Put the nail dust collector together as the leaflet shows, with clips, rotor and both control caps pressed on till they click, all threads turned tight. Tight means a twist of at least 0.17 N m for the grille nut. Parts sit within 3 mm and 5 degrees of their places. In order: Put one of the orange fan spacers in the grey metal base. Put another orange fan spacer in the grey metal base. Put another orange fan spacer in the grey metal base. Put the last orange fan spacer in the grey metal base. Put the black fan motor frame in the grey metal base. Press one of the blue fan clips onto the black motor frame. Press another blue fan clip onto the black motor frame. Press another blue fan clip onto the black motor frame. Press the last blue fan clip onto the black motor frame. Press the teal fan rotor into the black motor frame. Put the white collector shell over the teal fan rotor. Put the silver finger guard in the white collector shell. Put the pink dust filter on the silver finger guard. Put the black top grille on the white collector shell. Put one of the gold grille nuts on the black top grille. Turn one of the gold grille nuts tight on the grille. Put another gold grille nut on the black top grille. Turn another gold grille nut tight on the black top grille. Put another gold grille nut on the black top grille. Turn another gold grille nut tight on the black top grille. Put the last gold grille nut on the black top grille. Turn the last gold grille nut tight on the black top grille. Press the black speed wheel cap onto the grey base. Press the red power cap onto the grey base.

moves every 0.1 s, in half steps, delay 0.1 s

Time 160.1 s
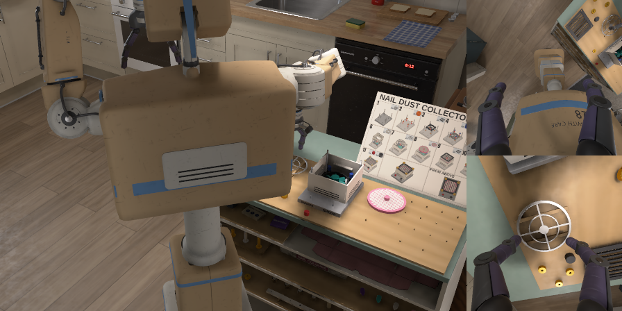C534 R546767648500600500423500436076t500453646i500546646e564665607 L440647582500600500597500523126t500575646i500426647e400581538

hold
R498508496
R498520496
R498532496
R498540498
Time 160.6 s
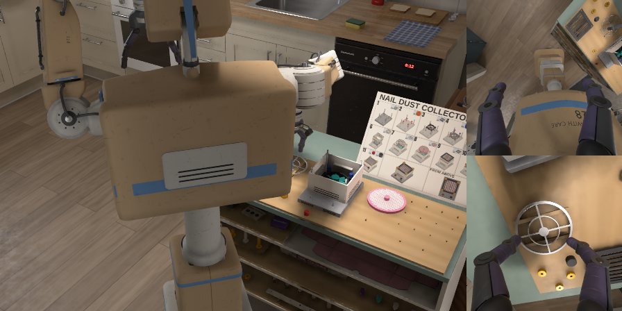C534 R546770648500600500423500436076t500453646i500546647e563667607 L440647582500600500597500523126t500575646i500426647e400581538

R498540498
R498532496
R498520496
R498510496
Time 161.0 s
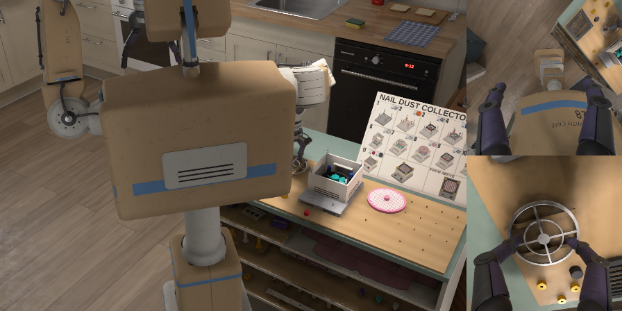C534 R546779648500600499423499436076t500453646i500546647e557673606 L440647582500600500597500523126t500575646i500426647e400581538

R498504496
hold
hold
Rt500505500i500495500
hold
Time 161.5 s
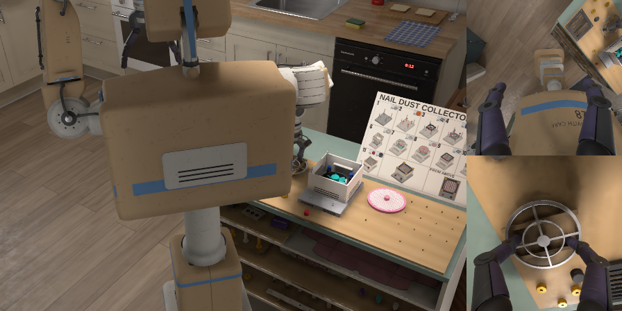C534 R546780648500600500423500436076t500453646i500546646e555675606 L440647582500600500597500523126t500575646i500426647e400581538

Rt500505500i500495500
Rt500505500i500495500
Rt500502500i500496500
Rt500507499i500488499
Rt500512498i500480497
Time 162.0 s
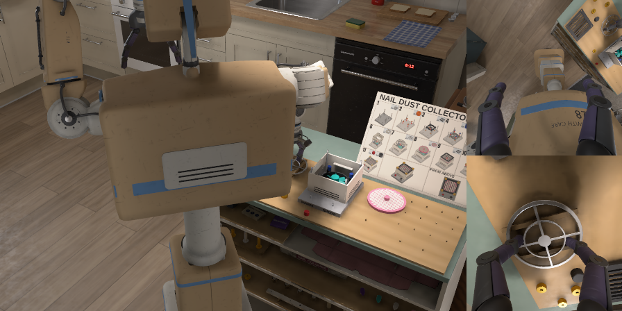C534 R546780648500600500423500436068t500458646i500543647e555675606 L440647582500600500597500523126t500575646i500426647e400581538

Rt500513498i500478497
Rt500515498i500477496
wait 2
R500484496
R500472494
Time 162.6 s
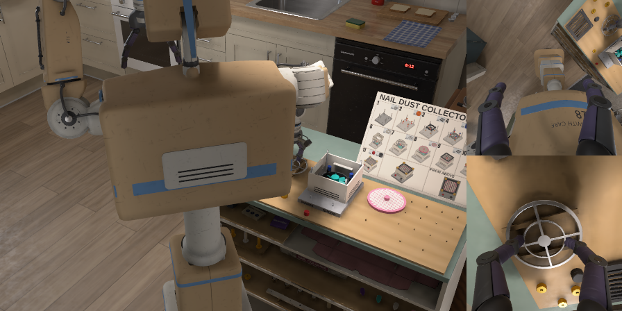C534 R546780648500600500423500436065t500459646i500541646e555675606 L440647582500600500597500523126t500575646i500426647e400581538

R504452490
R510434486
R518414476
R526404466
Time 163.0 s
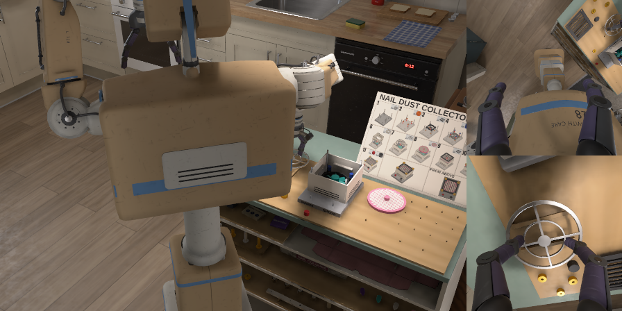C534 R547771647500600501423500436065t500459646i500541646e564668606 L440647582500600500597500523126t500575646i500426647e400581538

R533406460e568438479
R539424453
R553446441
R565468429
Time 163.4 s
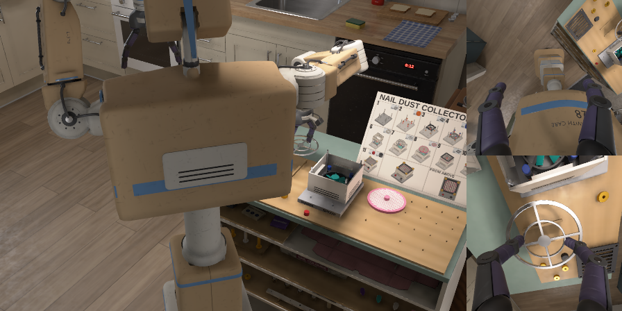C534 R554752639500600501423501436065t500459646i500541646e581655600 L440647582500600500597500523126t500575646i500426647e401581538

R573484419
R575492417498498500500
R569496421
R559502431
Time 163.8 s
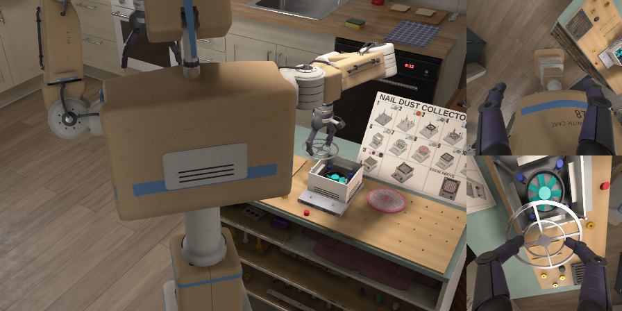C534 R570748623500600501423500436065t500459646i500541646e597652585 L440647582500600500597500523126t500575646i500426647e400581538

R543516451
R524528468
R510528484
R504522494
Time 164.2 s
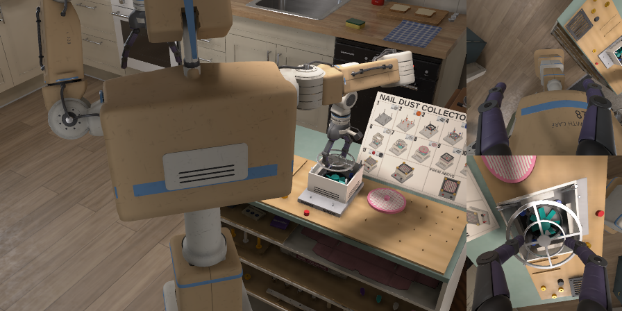C534 R580752612500600500423500436065t500459646i500541646e604653574 L440647582500600500597500523126t500575646i500426647e400581538

R500512496
hold
hold
R498496498
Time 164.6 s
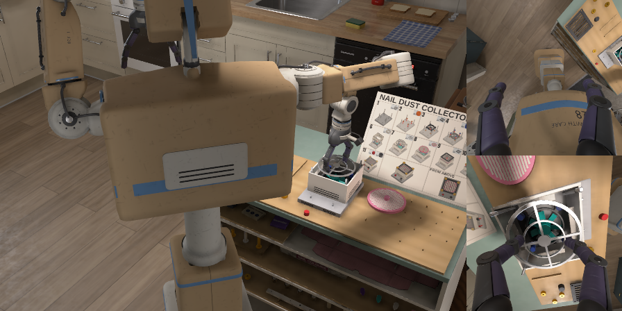C534 R580756611500600500423500436065t500459646i500541646e604654575 L440647582500600500597500523126t500575646i500426647e400581538

hold
hold
hold
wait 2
R500504496500498500500
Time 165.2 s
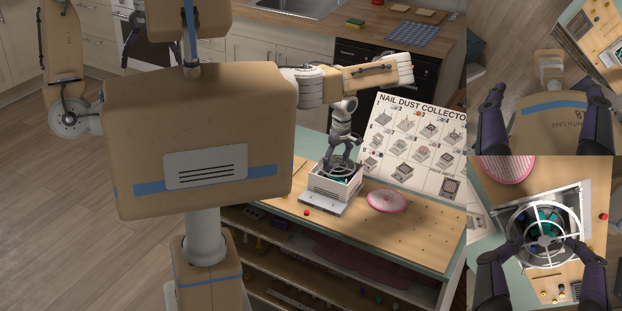C534 R580756611500600500423500436065t500459646i500541646e604654575 L440647582500600500597500523126t500575646i500426647e400581538

R500510494500496500500
R498512496
R498512498
R498520498
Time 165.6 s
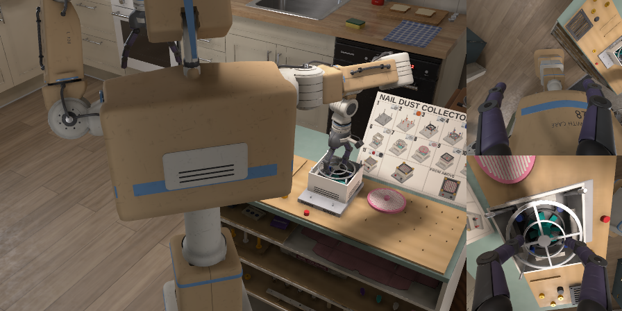C534 R580759611500600500425499434065t500459646i500541646e603654575 L440647582500600500597500523126t500575646i500426647e400581538

R498528496
R498522498
R498512498
R498504498
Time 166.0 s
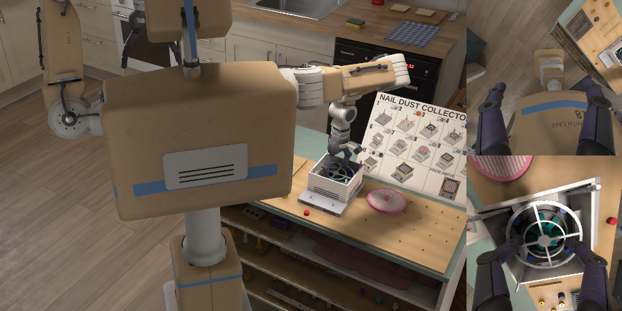C534 R580764611500600500425499434065t500459646i500541646e602657578 L440647582500600500597500523126t500575646i500426647e400581538

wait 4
Rt500511499i500483498
Rt500504500i500494500
Rt500499500i500501500
Rt500497500i500503500
Rt500495500i500505500
Rt500495500i500505500
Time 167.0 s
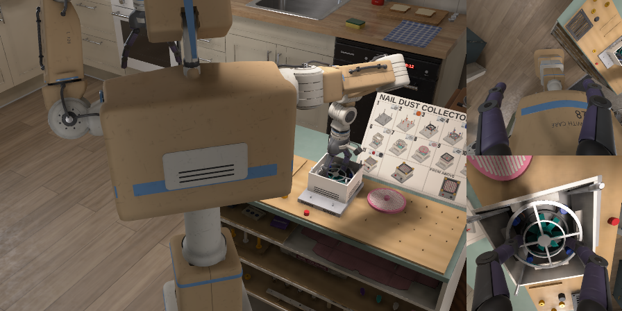C534 R580765611500600500425500434069t500457646i500543646e602657578 L440647582500600500597500523126t500575646i500426647e400581538

Rt500497500i500503500
Ri500501500
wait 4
R498494496
R498478496
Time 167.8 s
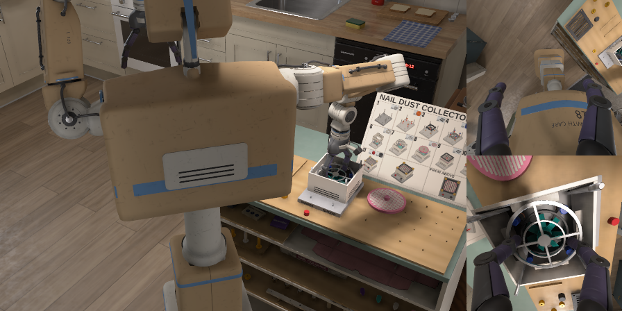C534 R580765611500600500424500434077t500453646i500547647e602657578 L440647582500600500597500523126t500575646i500426647e400581538

R500460496
R510442494
R524432488t500506500i500494500
R548442479t500512500i500488500
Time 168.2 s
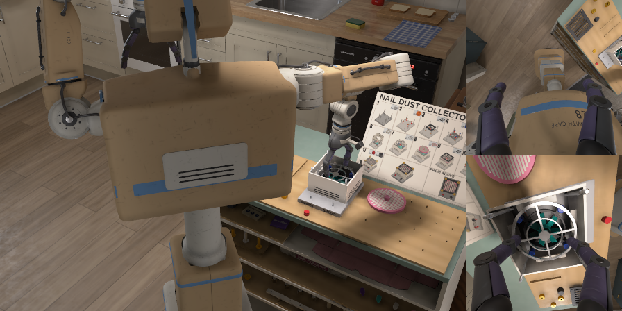C534 R581757611500600500424500434077t500453646i500547647e604654574 L440647582500600500597500523126t500575646i500426647e400581538

R572460471i500488500
R588488465t500511500i500488500
R597516463t500512500i500488500
R599536461t500511500i500488500
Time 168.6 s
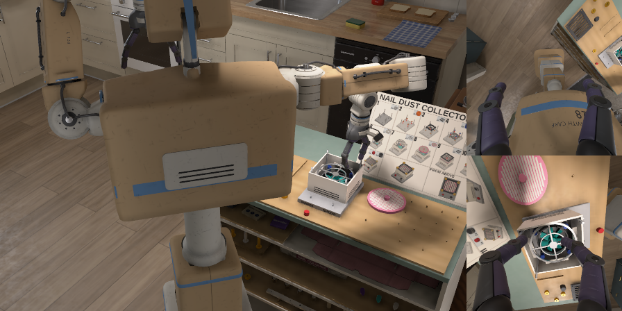C534 R596749605499600500425499434053t500465646i500535647e609651562 L440647582500600500597500523126t500575646i500426647e400581538

R591546463t500504499i500494499
R580544467t500503500i500496500
R564536473t500504499i500495499
R540526481t500509498i500488497
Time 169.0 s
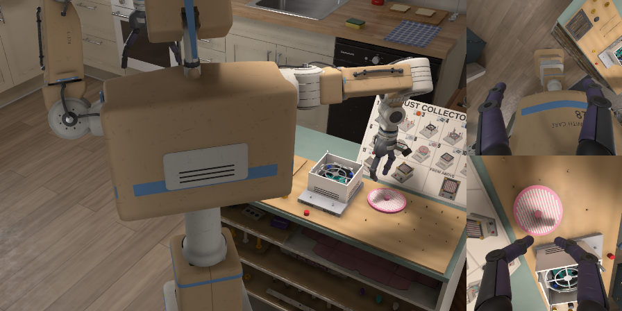C534 R616759598499600499425499434033t500474646i500525646e610651558 L440647582500600500597500523126t500575646i500426647e400581538

R518520488t500502500i500497500
R504510494t500498501i500503501
hold
hold
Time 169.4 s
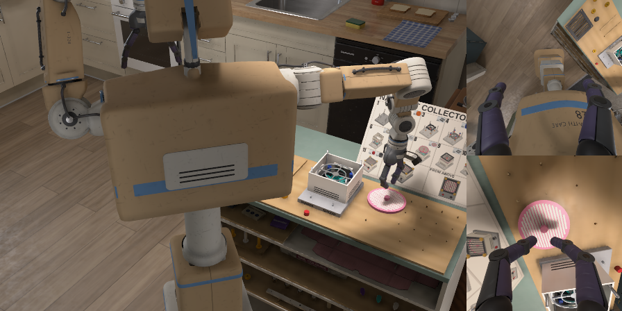C534 R622764595499600500425499434024t500479645i500519646e610653560 L440647582500600500597500523126t500575646i500426647e400581538

hold
hold
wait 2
R496496500
hold
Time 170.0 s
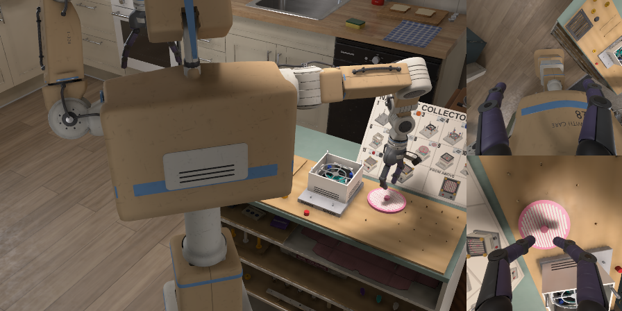C534 R622764595500600500424500434029t500477646i500523646e610652560 L440647582500600500597500523126t500575646i500426647e400581538

hold
hold
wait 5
R498516496
R498536494
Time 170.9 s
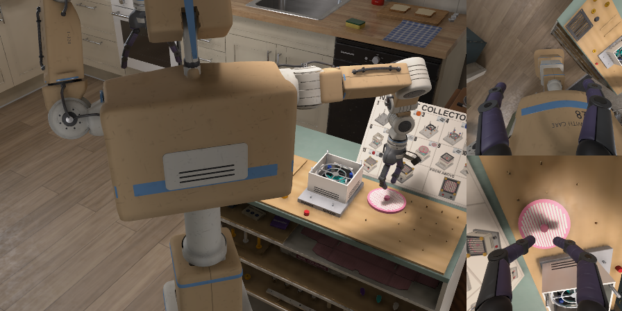C534 R622765596500600500424500434029t500477646i500523646e610653560 L440647582500600500597500523126t500575646i500426647e400581538

R498546494
R500548496
R498538496
R498520496
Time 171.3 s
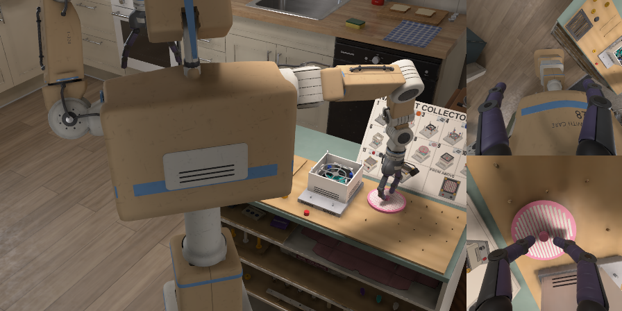C534 R622776595499600499425499434029t500477646i500523646e607658567 L440647582500600500597500523126t500575646i500426647e400581538

R498506496
hold
hold
Rt500505500i500496500
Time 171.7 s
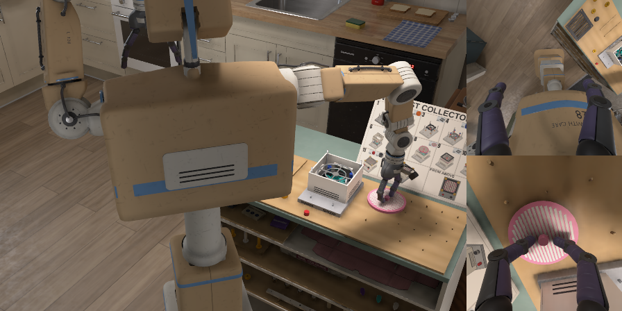C534 R622778595500600500424499434029t500477646i500523646e606660568 L440647582500600500597500523126t500575646i500426647e400581538

hold
Rt500505500i500496500
Rt500505500i500496500
Rt500505500i500496500
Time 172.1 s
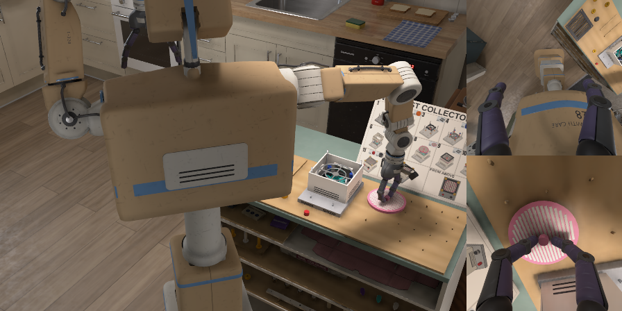C534 R622778595500600500424500434020t500482646i500519646e606660568 L440647582500600500597500523126t500575646i500426647e400581538

Rt500505500i500496500
Rt500499500i500499500
R498498498t500505498i500491497
Rt500511495i500483493
Rt500516493i500477489
hold
Rt500515493
Rt500513495i500481492
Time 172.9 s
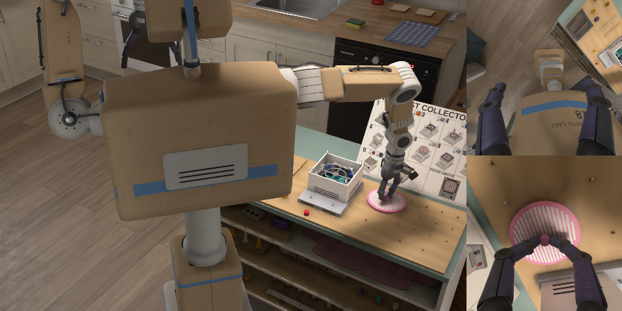C534 R622778595500600500424500434012t500486645i500515646e606660568 L440647582500600500597500523126t500575646i500426647e400581538

Rt500508497i500488495
Rt500506498i500490497
R498494498
R498486498
R498472498
R500448496
R498428496
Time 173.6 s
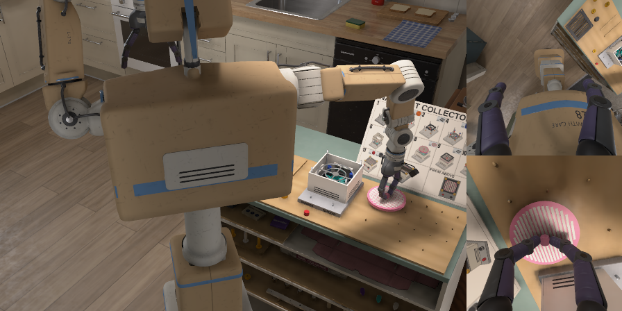C534 R622774595500600500425500434013t500486646i500516646e607658567 L440647582500600500597500523126t500575646i500426647e400581538

R498416498t500509497i500487495
R498410498t500510496i500485494
R498414498t500512495i500482492
R494418500t500513494i500480491
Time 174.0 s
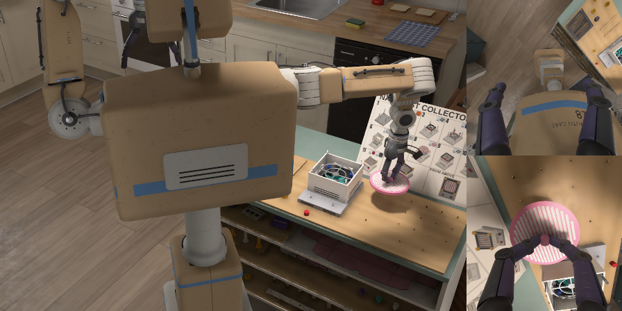C534 R622756595500600501425500434012t500486646i500515646e611650556 L440647582500600500597500523126t500575646i500426647e400581538

R478440504t500515493i500478490
R460464511498502500500i500477489
R430484525498504500500
R406498533500504500500t500512495i500480492
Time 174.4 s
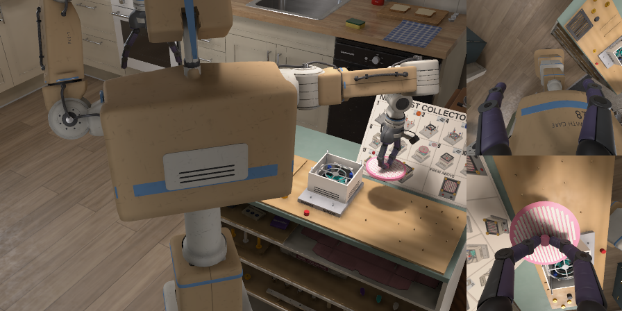C534 R616745597500600500424500435011t500487645i500515646e612647551 L440647582500600500597500523126t500575646i500426647e400581538

R391500537500504500500t500508497i500488495
R391496537500504502500t500507498i500489496
R400494535500504502500t500509497i500486495
R412494529500504500500t500508497i500489496
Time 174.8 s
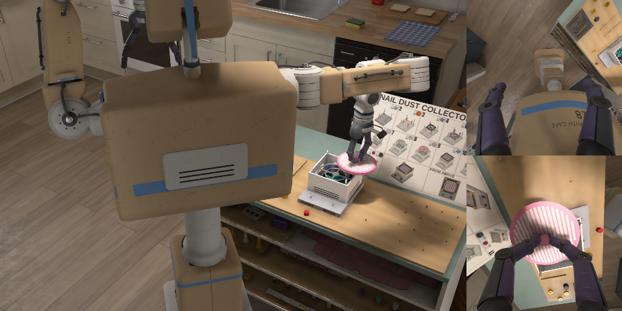C534 R593746606500600500422500438012t500486646i500515646e610650561 L439647582500600500597500523126t500575646i500426647e400581538

R436508519t500507497i500490496 L498498496
R460522511500502502500
R480528504
R494526498i500488496
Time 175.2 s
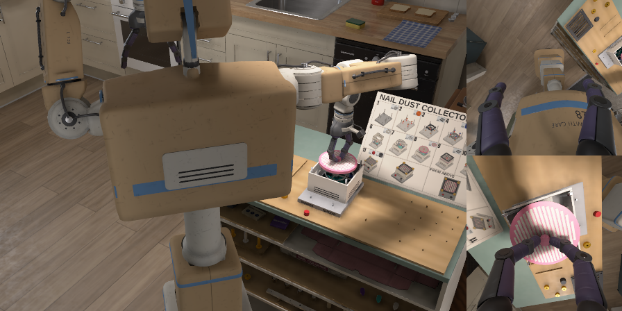C534 R581749611500600500421500439013t500486646i500516646e606653571 L439647582500600500597500523126t500575646i500426647e400581538

R498514498i500489496e496500510
hold
hold
R498496496
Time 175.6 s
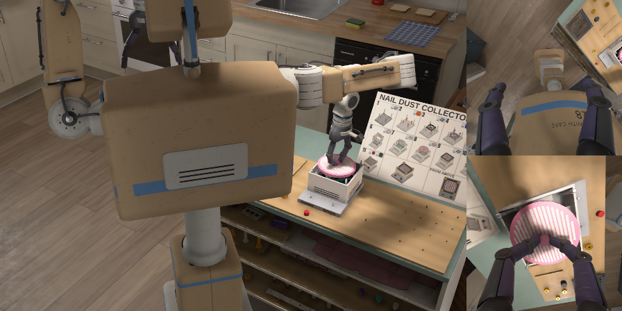C534 R581752611500600500421500439013t500486646i500516646e605653573 L440647582500600500597500523126t500575646i500426647e400581538

hold
hold
R500496496
hold
hold
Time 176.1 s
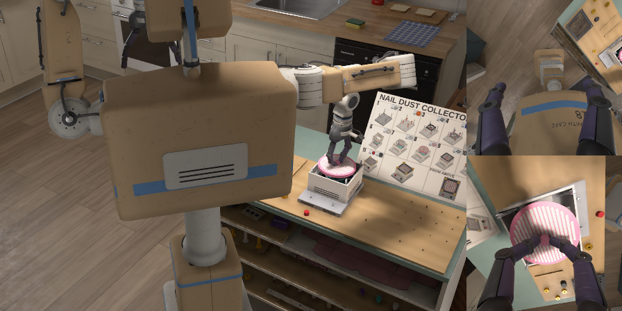C534 R581752611500600500421500439013t500486646i500516646e605653572 L440647582500600500597500523126t500575646i500426647e400581538

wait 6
R500504498
R500512498
R498520498
R496524498
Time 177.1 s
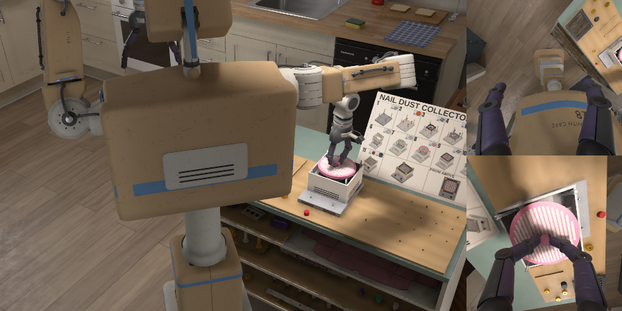C534 R581754611500600500421500439013t500486646i500516646e605654573 L440647582500600500597500523126t500575646i500426647e400581538

R498524496
R498516498t500508496i500487495
R498508498t500507497i500490496
hold
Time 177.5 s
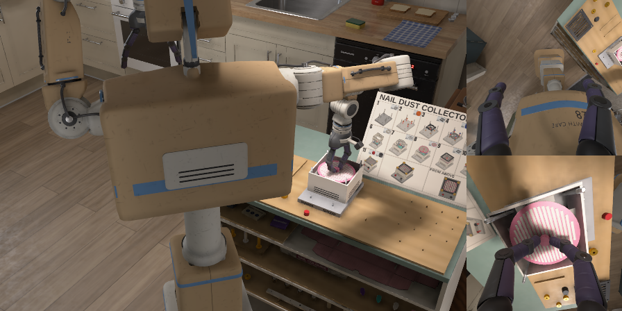C534 R581759611500600500421500439012t500486646i500516646e604656575 L440647582500600500597500523126t500575646i500426647e400581538

hold
hold
R498494496t500503499i500495498
R498492496t500499500i500499500
Rt500498500i500502500
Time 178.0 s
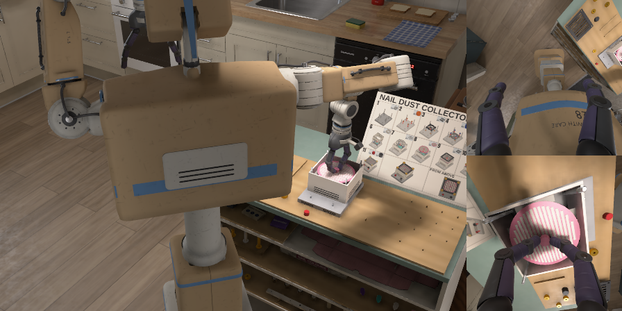C534 R581759611500600500421500439013t500486646i500516646e604656575 L440647582500600500597500523126t500575646i500426647e400581538

Rt500496500i500504500
Rt500492500i500507500
R498494498i500505500
R498478498
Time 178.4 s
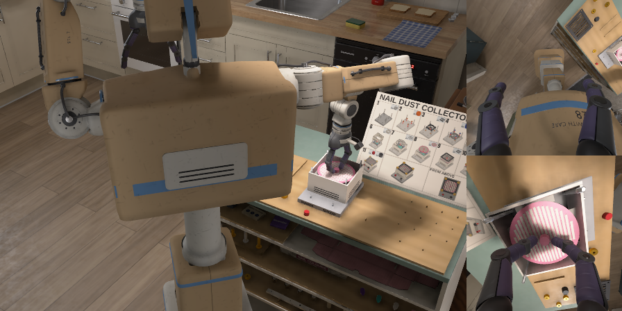C534 R581759611500600500421500439025t500479646i500521646e604656574 L440647582500600500597500523126t500575646i500426647e400581538

R498462498
R494450500
R484446502500498500500t500494500i500506500
R460464507498496500500t500482500i500518500
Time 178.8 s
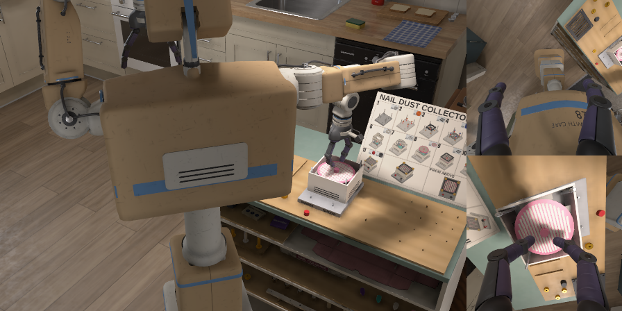C534 R580751611500600500421500439030t500476646i500523646e605654573 L440647582500600500597500523126t500575646i500426647e400581538

R434484515498494500500t500472500i500529500
R412500523500490498500t500464500i500536500
R396508527500488500500t500464498i500538498e443514577
R392516527500488500500t500468493i500536492e431518579
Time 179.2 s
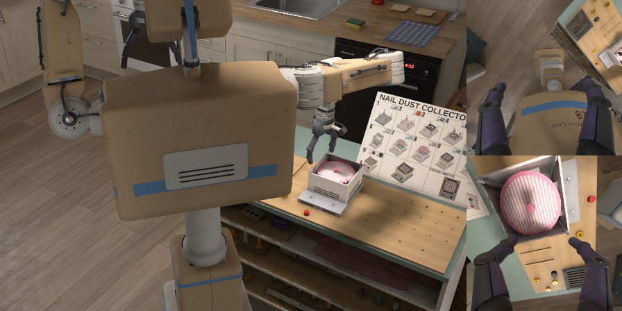C534 R564749616500600500425500434099t500441647i500556648e600655581 L439647582500600500597500523126t500575646i500426647e400581538

R390518527500488500500t500480493e425518575
R392520525500488500500t500489495
R390520527500488500500
R392522527502488500500t500498499
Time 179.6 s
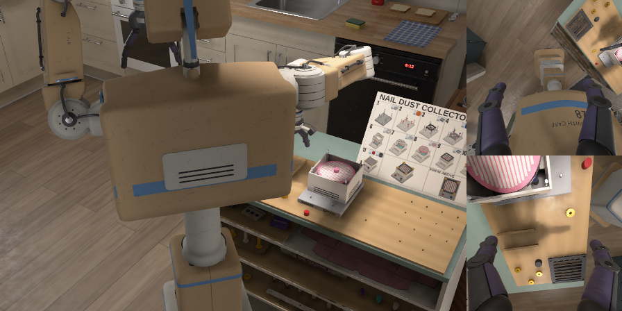C534 R541754622500600499431500428126t500414640i500585640e583659598 L439647582500600500597500523126t500575646i500426647e401581538

R392522527502488500500
R392522525502488502500
R394520525502488502500
R396520527502488500500
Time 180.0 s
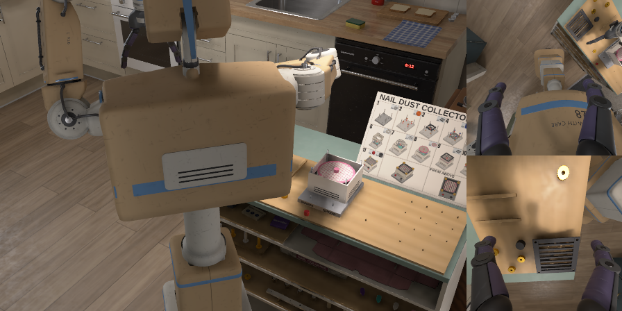C534 R517759629500600499438499422126t500413639i500586640e562664608 L439647582500600500597500523126t500575646i500426647e401581538

R396520527502490500500
R412516521502492500500
R432512515502492500500
R458512509
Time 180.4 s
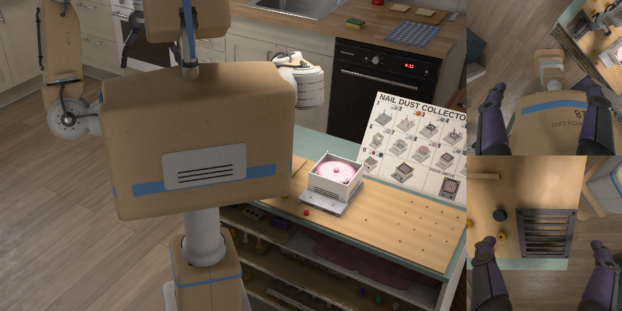C534 R496764635500600499444499417126t500413639i500586640e537668610 L439647582500600500597500523126t500575646i500426647e401581538

R478514504502498500500
hold
hold
hold
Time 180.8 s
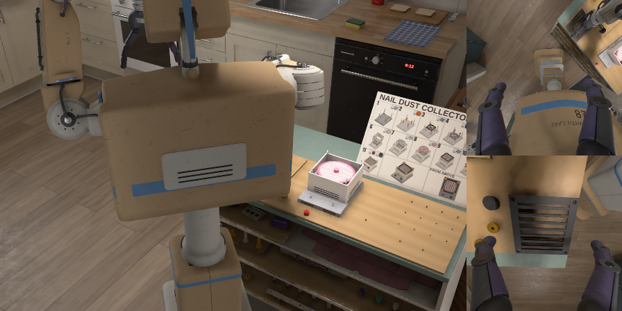C534 R492767636500600499445500416126t500413639i500586640e529670609 L439647582500600500597500523126t500575646i500426647e401581538

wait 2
R500498496
hold
R502498496
hold
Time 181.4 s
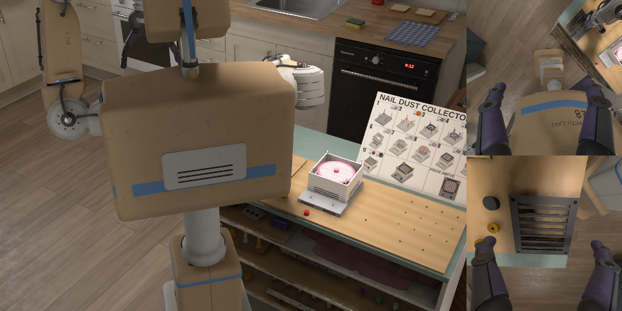C534 R492767636500600500445500416126t500413639i500586640e529670609 L439647582500600500597500523126t500575646i500426647e401581538

hold
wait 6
R500514498
R500534498
R500548498
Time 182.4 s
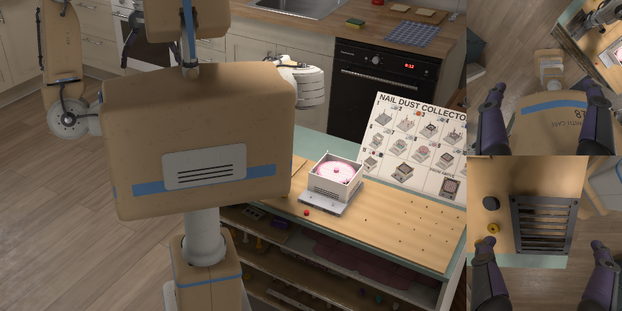C534 R492768636500600500445500416126t500413639i500586640e529671609 L439647582500600500597500523126t500575646i500426647e401581538

R500550498
R500536498
R500520498
R500508498
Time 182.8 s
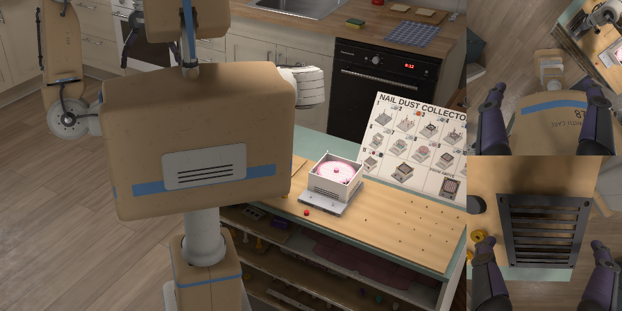C534 R492779637500600499445499416126t500413639i500586640e522677605 L439647582500600500597500523126t500575646i500426647e401581538

hold
hold
Rt500508505i500494504
hold
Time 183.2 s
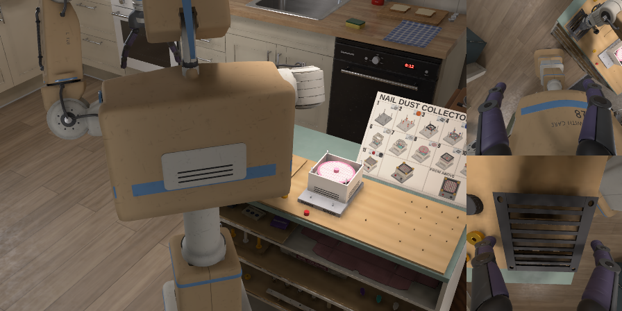C534 R492780637500600500445500416126t500413639i500585640e521679604 L439647582500600500597500523126t500575646i500426647e401581538

Rt500507504i500494504
Rt500505502i500494503
Ri500493503
Rt500503501
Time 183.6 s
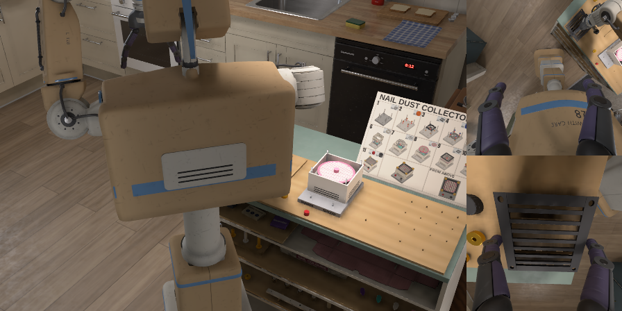C534 R492780637500600500445500416126t500423644i500578645e521679604 L439647582500600500597500523126t500575646i500426647e401581538

Rt500501500i500495502
Rt500507502i500485505
Rt500514504i500474507
Rt500516505i500472507
Rt500520507i500469508
Rt500523507i500467506
hold
Rt500522506
hold
R502496494
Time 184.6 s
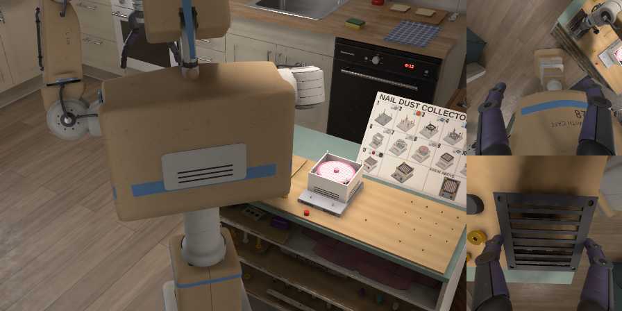C534 R492780637500600500445500416126t500424645i500575645e521678604 L439647582500600500597500523126t500575646i500426647e401581538

R502488494
R502476494
R508464494
R520456492
